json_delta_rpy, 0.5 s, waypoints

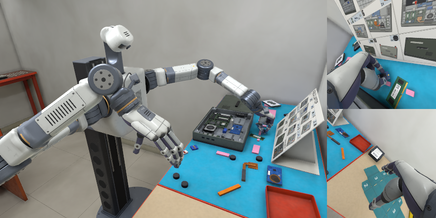R 460 -340 304, 0 0 -100, 99 17 0, 96, tips 15 -12 123, 21 106 124, 4 106 125, -13 107 122, -28 104 102. L 684 406 29, 0 0 -100, -74 -67 0, 4, tips 15 -33 123, 16 -59 124, 7 -46 63, -10 -43 56, -22 -42 51. Base. Camera 701 -709 628, -46 79 -41, 87 48 -5

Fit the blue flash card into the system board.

{"right": {"position": {"x": -0.3, "y": 0.1, "z": -0.1}}, "left": {"position": {"x": -11.0, "y": -9.6, "z": 0.5}, "rotation": {"roll": -0.2, "pitch": -0.4, "yaw": -26.4}, "grip": 0.00, "thumb": {"thumb_x": 1.8, "thumb_y": -9.7, "thumb_z": -3.0}, "index": {"index_x": 0.8, "index_y": 6.4, "index_z": -2.0}, "middle": {"middle_x": -0.1, "middle_y": 0.8, "middle_z": 0.6}, "ring": {"ring_x": -0.1, "ring_y": -0.3, "ring_z": -0.1}, "little": {"little_x": 0.6, "little_y": 0.4, "little_z": 0.4}}}
